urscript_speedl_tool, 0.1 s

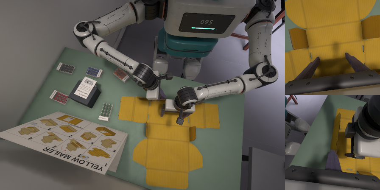R 107 685 240, 41 91 -3, -9 1 -100, 0. L 166 746 152, -1 100 -8, -100 0 9, 110. Base. Camera 1501, 0 94 34, 100 0 0

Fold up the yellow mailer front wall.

speedl(in_tool([-0.038, 0.068, 0.047, 0.00, 0.00, 0.00]), a=5) # right
rq_move(255) # right
speedl(in_tool([0.000, 0.000, 0.000, 0.00, 0.00, 0.00]), a=5) # left
rq_move(36) # left
set_base([0.000, 0.000, 0.00])
